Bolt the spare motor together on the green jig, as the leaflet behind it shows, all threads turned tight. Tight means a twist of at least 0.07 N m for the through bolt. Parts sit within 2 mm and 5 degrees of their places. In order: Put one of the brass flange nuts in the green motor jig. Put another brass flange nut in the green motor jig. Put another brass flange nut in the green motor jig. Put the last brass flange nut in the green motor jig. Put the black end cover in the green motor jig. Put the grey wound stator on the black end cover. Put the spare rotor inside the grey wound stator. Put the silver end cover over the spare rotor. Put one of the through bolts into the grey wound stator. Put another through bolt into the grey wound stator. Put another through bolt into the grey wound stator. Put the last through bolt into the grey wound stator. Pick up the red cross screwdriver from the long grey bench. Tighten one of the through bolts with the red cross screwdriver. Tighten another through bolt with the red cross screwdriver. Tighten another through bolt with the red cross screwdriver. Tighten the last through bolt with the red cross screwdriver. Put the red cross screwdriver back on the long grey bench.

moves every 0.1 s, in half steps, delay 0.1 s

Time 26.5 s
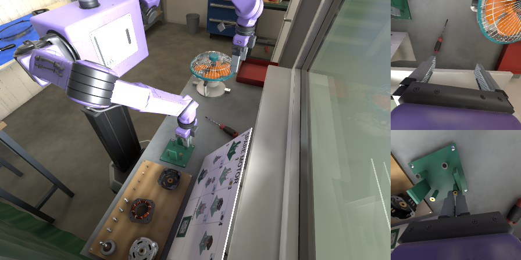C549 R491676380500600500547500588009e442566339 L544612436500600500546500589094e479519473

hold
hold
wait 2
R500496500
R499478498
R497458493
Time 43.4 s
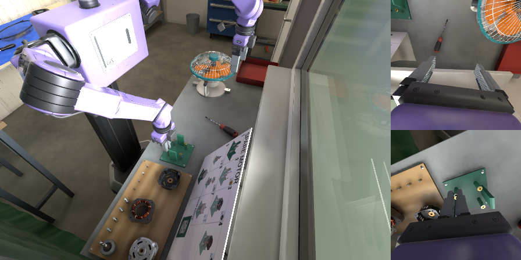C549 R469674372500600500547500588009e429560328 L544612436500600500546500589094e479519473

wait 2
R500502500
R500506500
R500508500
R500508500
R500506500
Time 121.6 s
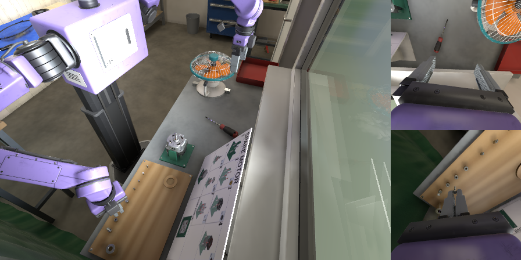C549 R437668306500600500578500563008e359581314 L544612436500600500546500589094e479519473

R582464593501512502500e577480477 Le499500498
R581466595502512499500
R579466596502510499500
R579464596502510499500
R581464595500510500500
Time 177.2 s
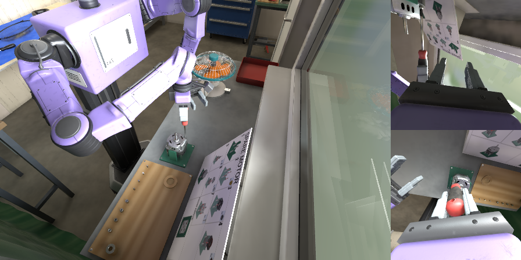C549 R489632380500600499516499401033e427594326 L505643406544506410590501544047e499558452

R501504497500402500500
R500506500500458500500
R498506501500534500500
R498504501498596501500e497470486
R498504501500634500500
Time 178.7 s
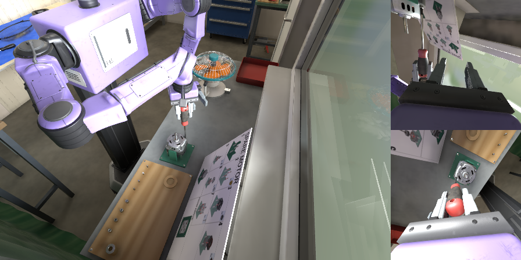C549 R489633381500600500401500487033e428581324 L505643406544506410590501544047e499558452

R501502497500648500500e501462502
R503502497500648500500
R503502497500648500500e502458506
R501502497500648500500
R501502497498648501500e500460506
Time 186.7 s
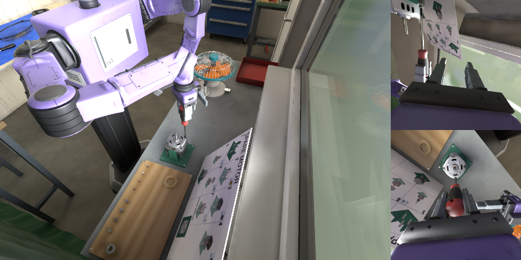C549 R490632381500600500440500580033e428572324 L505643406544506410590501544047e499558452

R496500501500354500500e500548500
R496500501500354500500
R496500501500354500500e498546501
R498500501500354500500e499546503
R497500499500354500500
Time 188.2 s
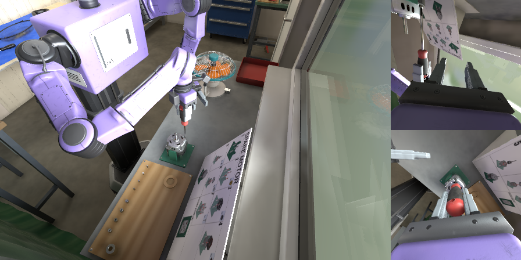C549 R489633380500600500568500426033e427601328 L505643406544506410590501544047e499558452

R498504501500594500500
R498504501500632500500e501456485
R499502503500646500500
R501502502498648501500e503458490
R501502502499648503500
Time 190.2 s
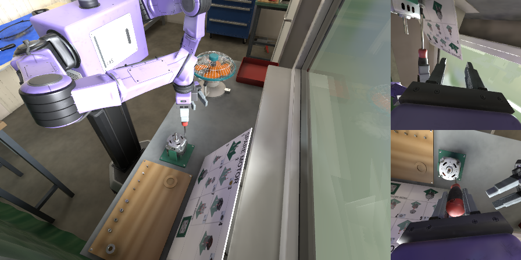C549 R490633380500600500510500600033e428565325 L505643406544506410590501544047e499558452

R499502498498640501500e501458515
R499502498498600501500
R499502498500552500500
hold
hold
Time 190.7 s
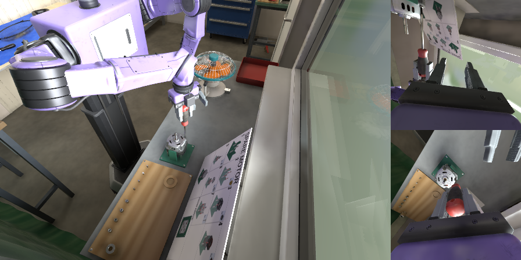C549 R489633380500600500583500556033e427557328 L505643407544506410590501544047e499558452

hold
R502498499498492501500
R503496501498478501500
R503494501498440501500e502518495
R501494502500402500500
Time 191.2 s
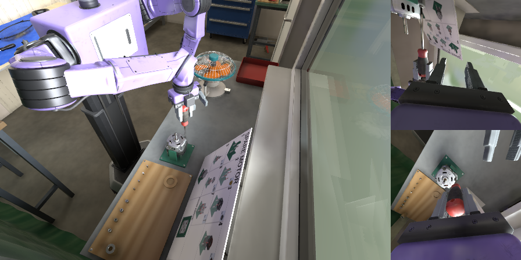C549 R489633380500600500581500558033e427557327 L505643406544506410590501544047e499558452

R501496502500374500500e501544487
R501500502500366500500
R501500502500364500500e503546490
R501500502500364500500
R499500503500364500500e498546490
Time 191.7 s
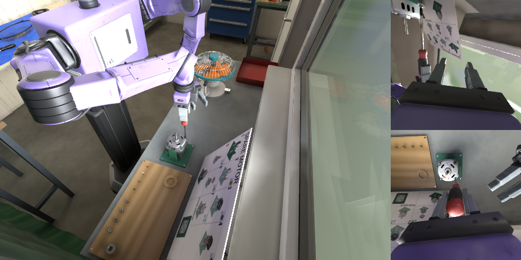C549 R490632380500600500508500600033e428564325 L505643406544506410590501544047e499558452

R499500503500364500500
R497500503500364500500e497544493
R499500503500364500500
R498500501500364500500e501544497
R498498501500364500500
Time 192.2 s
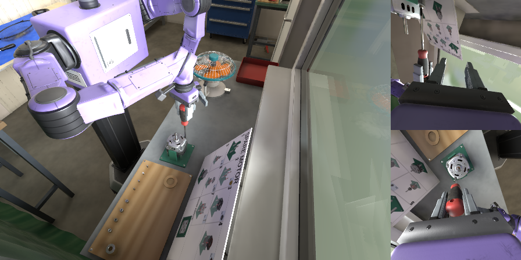C549 R489633381500600500419500558033e428574324 L505643406544506410590501544047e499558452

R496500501500364500500e500544500
R496500501500364500500
R497500499500364500500e498542501
R497498499500370500500
R498504501500408500500e499532503
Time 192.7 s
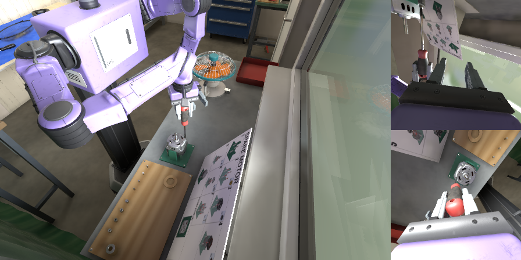C549 R489632381500600500408500460033e428582324 L505643406544506410590501544047e499558452

R498506501500460500500
R501506502500536500500e500500500
R500504500500596500500
R502504499500632500500e501464497
R502502499500644500500
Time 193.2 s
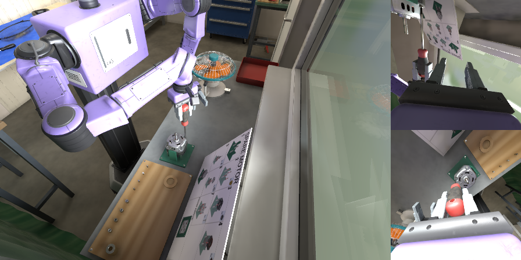C549 R489633381500600500416500446033e428585324 L505643406544506410590501544047e499558452

R504502499501648502500e503458501
R504502499501648502500
R504502499501648502500e501460502
R502502499498648501500
R502502499498648501500e502458506
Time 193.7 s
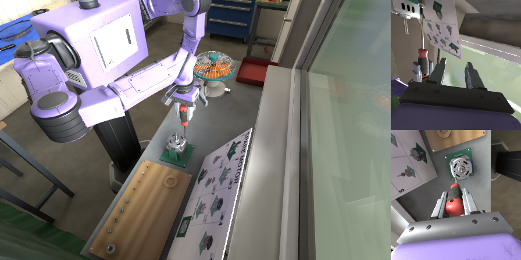C549 R489633381500600500414500550033e428575324 L505643406544506410590501544047e499558452

R501502497500640500500
R501502497500600500500e498480501
hold
hold
R500502500500504500500
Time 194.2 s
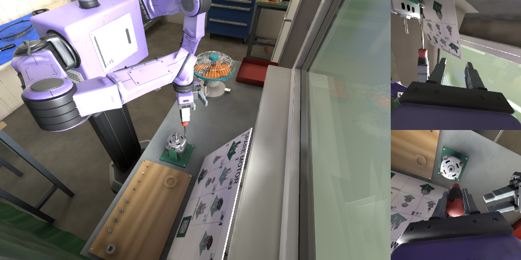C549 R490633381500600500483500598033e428568325 L505643406544506410590501544047e499558452

hold
hold
R501502497500522500500
R501502497500538500500
R501502497500538500500
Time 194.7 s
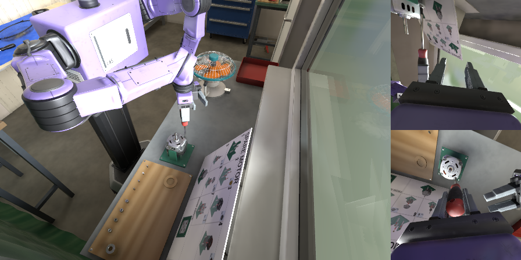C549 R490633381500600500487500599033e428568325 L505643406544506410590501544047e499558452

hold
hold
hold
hold
R500502500500522500500
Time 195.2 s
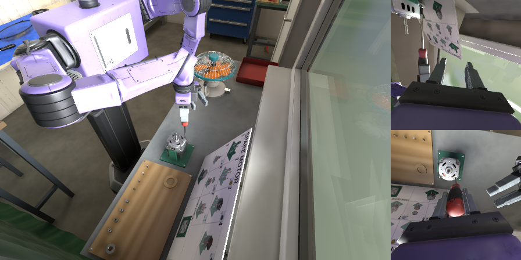C549 R490633380500600500503500600033e428566325 L505643406544506410590501544047e499558452

R499502498500538500500
R499502498500538500500
Re500502500
hold
hold
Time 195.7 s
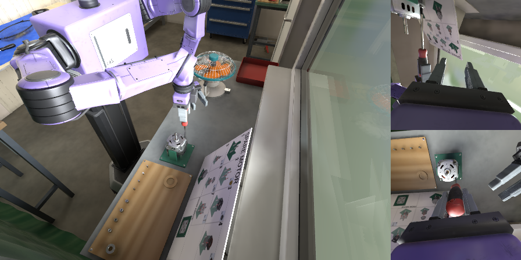C549 R490633380500600500522500598033e428564325 L505643406544506410590501544047e499558452

hold
R500502500500522500500
R500502500500540500500
R500502500500538500500
hold
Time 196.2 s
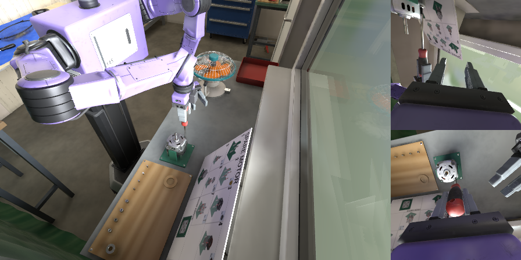C549 R490633380500600500535500594033e428563325 L505643406544506410590501544047e499558452

hold
hold
R502500499500492500500
R502498499500480500500
R502498499500468500500e501514497
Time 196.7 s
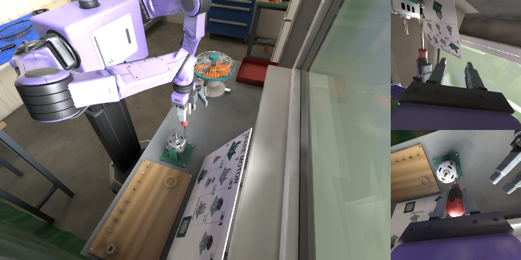C549 R490633380500600500537500593033e428562326 L505643406544506410590501544047e499558452

R500498500500460500500
R500496500500456500500
R500496500500454500500
R501496502500458500500e501514497
R501492502498456501500
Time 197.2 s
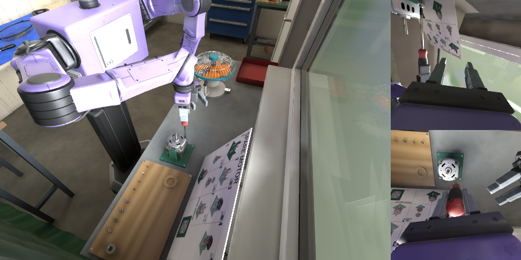C549 R490633380500600500507500600033e428565325 L505643406544506410590501544047e499558452

R499476503500426500500e499514496
R499458503500392500500e495516493
R495442498500366500500e493514492
R488440492500356500500e487514488
R476454475500354500500e475526479
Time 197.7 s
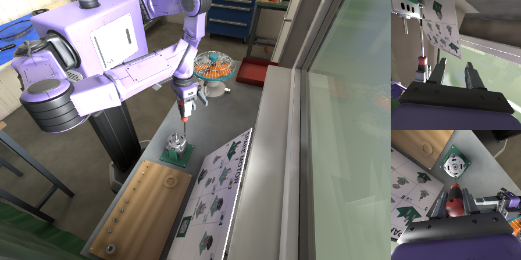C549 R489625380500600500441500580033e427568324 L505643406544506410590501544047e499558452

R464476460500354500500e458538469
R451492455500354500500e451546467
R442498460500352500500e445544467
R433500476500352500500e447546473 Le500498500
R432504489500352500500e451548478
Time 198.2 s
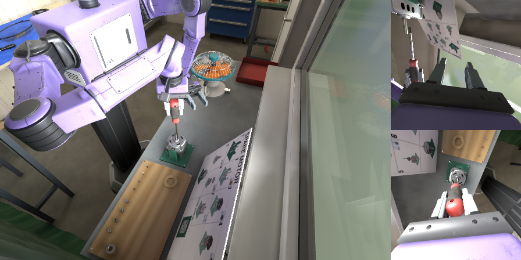C549 R480621372500600500402500482033e419575318 L505643406544506410590501544047e499558452

R442520499498354501500e463554486
R455538500498354501500e473564495
R474550499500354500500e479572501
R489548498501362502500e485572506
R497534499501402502500
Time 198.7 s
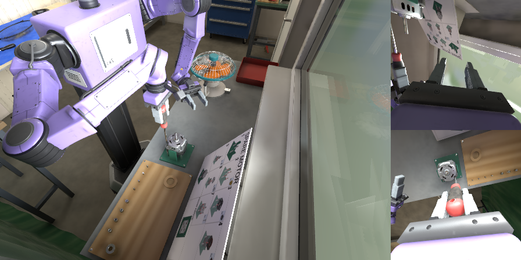C549 R470627371500600500472500404033e410588315 L505643406544506410590501544047e499558452

R500516500500450500500
hold
hold
hold
R500498500500500500500
hold
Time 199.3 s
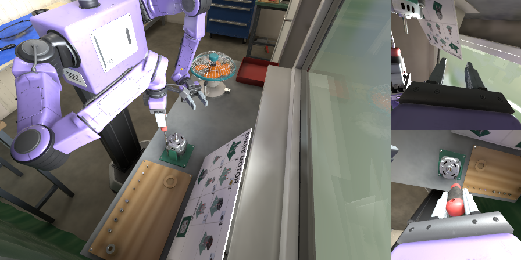C549 R470630371500600500504500400033e409595316 L505643406544506410590501544047e499558452

hold
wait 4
R499502503
R499504503
R499508503
R500508500
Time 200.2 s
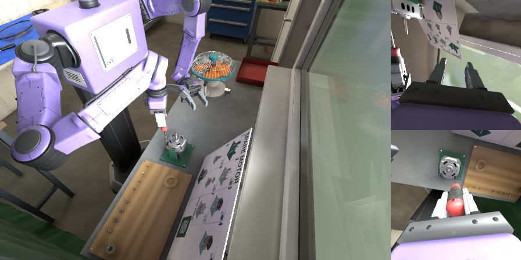C549 R470631371500600500504500400033e410595316 L505643406544506410590501544047e499558452

R500510500
R500508500
R500506500
hold
hold
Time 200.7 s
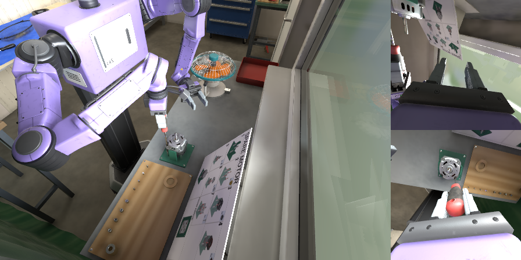C549 R470632371500600500504500400033e409596316 L505643406544506410590501544047e499558452

R500502500500546500500
R501502502500594500500e500476494
R501502502500630500500
R501502502500638500500e502466495
R501500502500640500500
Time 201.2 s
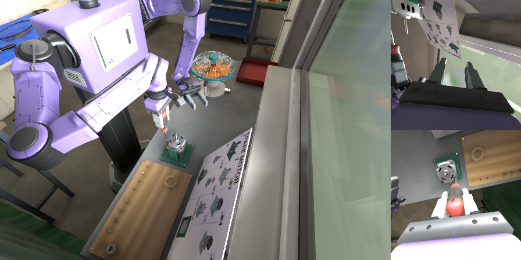C549 R470632372500600500452500412033e409592315 L505643406544506410590501544047e499558452

R501500502500640500500e500470496
R503500501500640500500
R503500501501640502500e504472499
R502500499501640502500
R502502499500640500500e499468496
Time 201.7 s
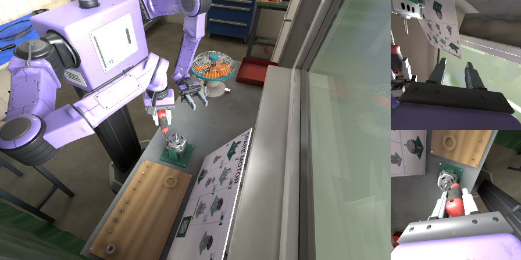C549 R470632372500600500400500499033e410585314 L505643406544506410590501544047e499558452

R502500499500640500500
R502500499500640500500e502470499
R501500497501640502500
R501502497501638502500e497472499
R501502497500638500500
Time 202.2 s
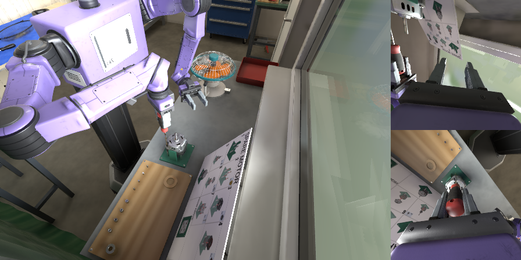C549 R471632372500600500441500581033e410577314 L505643406544506410590501544047e499558452

R499500498500640500500e501472504
R499500498500640500500
R499500498500640500500e499472503
R499500498500640500500
R499500498500632500500e500470504
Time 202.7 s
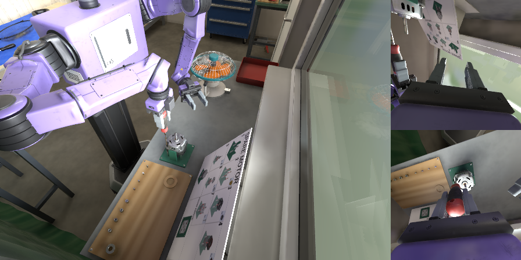C549 R471632371500600500551500586033e409570314 L505643406544506410590501544047e499558452

R499500498500594500500
hold
hold
R500500500
hold
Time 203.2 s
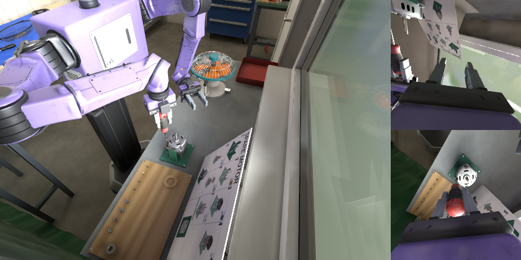C549 R471632371500600500587500550033e409566315 L505643406544506410590501544047e499558452

hold
R500496500500492500500
R500494500500478500500
R501494502500438500500e501516497
R501496502500398500500
R501498502500368500500e503534497
R501498502500358500500
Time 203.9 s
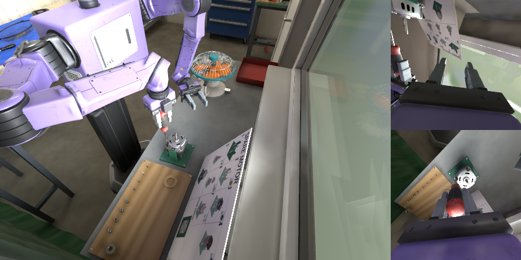C549 R471632371500600500567500574033e409568315 L505643406544506410590501544047e499558452

R501500504500354500500e503540497
R500500504500354500500
R499500503500354500500e504538500
R499500503500354500500
R499500503500354500500e503538501
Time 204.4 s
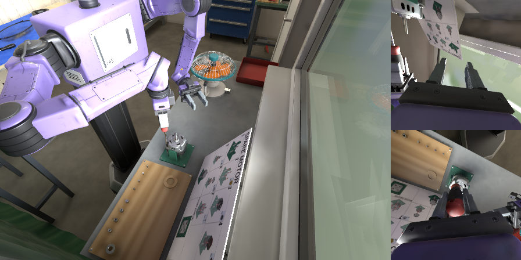C549 R471632372500600500476500597033e410575314 L505643406544506410590501544047e499558452

R499500503500354500500
R496500501500354500500e498540501
R496498501500354500500
R496500501500354500500e499538503
R497500499500354500500
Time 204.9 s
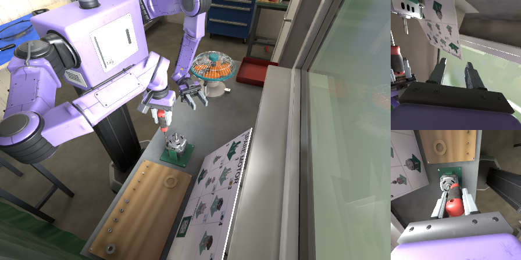C549 R470631372500600500401500511033e410583314 L505643406544506410590501544047e499558452

R497500499500354500500e497540503
R497498499500354500500
R497500499500354500500e498542507
R499500498500352500500
R499500498500352500500e500546511
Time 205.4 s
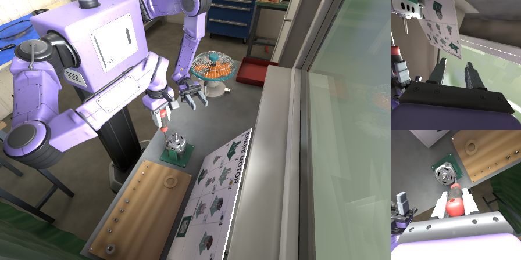C549 R470631372500600500445500416033e410591315 L505643406544506410590501544047e499558452

R499500498500354500500
R499500498500354500500
R501500497500362500500
R501504497500402500500
R500506500500458500500
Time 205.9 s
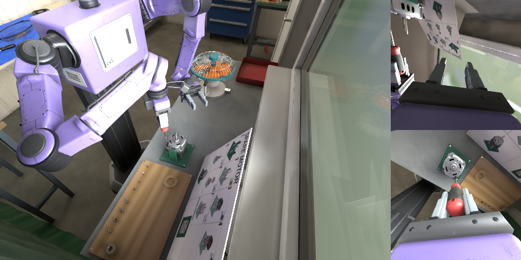C549 R470632371500600500550500413033e409599317 L505643406544506410590501544047e499558452

R500506500500534500500
R499502503500596500500
R499500503500632500500e499458487
R499500503500646500500
R501500502500648500500e501462491
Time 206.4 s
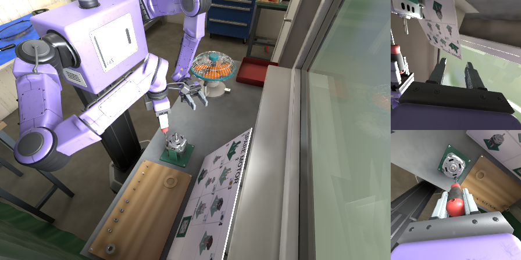C549 R470632371500600500528500404033e409596316 L505643406544506410590501544047e499558452

R501500502500648500500
R501500502500648500500e502464495
R501500502500648500500
R503500501500648500500e503464497
R503500501501648502500
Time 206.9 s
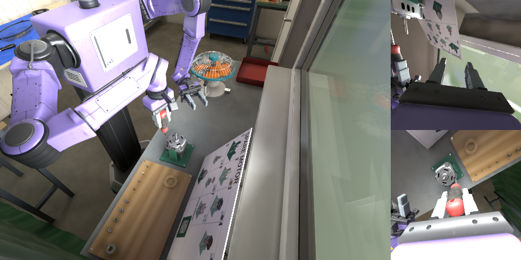C549 R470632372500600500426500433033e409588315 L505643406544506410590501544047e499558452

R503500501501648502500e504466499
R503500501500648500500
R502500499500648500500e499470498
R502500499500648500500
R501500497501648502500e500472500
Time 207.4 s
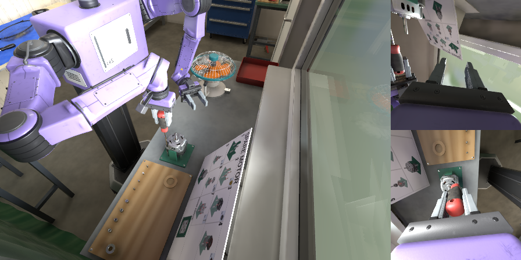C549 R470632372500600500407500538033e410580314 L505643406544506410590501544047e499558452

R501500497501648502500
R501500497501648502500e501470502
R499500498500650500500
R499500498500650500500e499470503
R499500498500648500500
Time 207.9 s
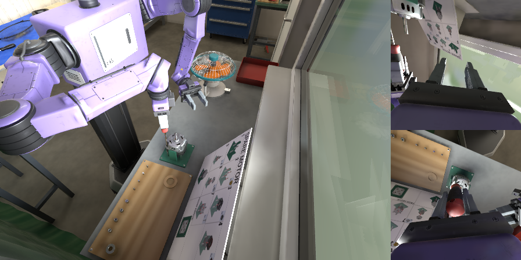C549 R471633371500600500494500600033e410572314 L505643406544506410590501544047e499558452

R499500498501648502500e500468504
R497500499501640502500
R497500499500600500500
hold
R500500500500516500500e503504501
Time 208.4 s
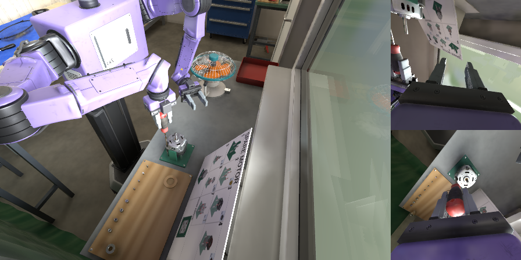C549 R471633371500600500583500556033e409565315 L505643406544506410590501544047e499558452

hold
hold
hold
R500496500500492500500
R500494500500478500500
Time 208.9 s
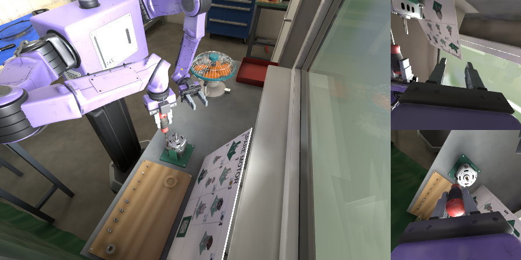C549 R471633371500600500587500549033e409565315 L505643406544506410590501544047e499558452

R501494502500438500500
R501496502500396500500e500524496
R501498502500366500500
R501500502500356500500e500540494
R501500502500356500500
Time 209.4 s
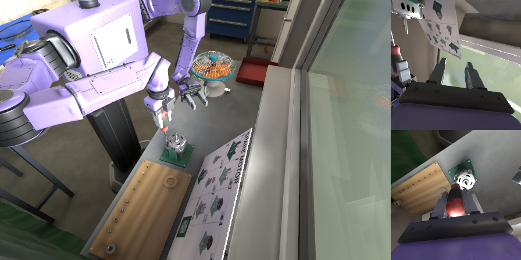C549 R471632371500600500550500586033e409568315 L505643406544506410590501544047e499558452

R500500504500356500500e500538496
R500498504500354500500
R499500503500354500500e504536500
R499500503500354500500
R498500501500354500500e500536500
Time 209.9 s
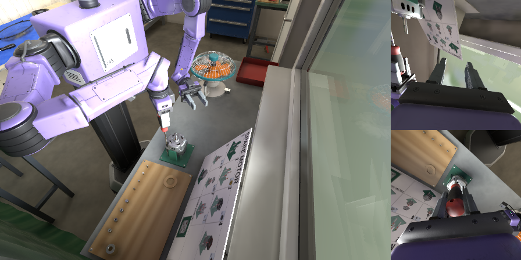C549 R471632372500600500446500584033e410575314 L505643406544506410590501544047e499558452

R496500501500354500500
R496500501500354500500e498540501
R496498501500354500500
R498500501500352500500e499540503
R497500499500352500500
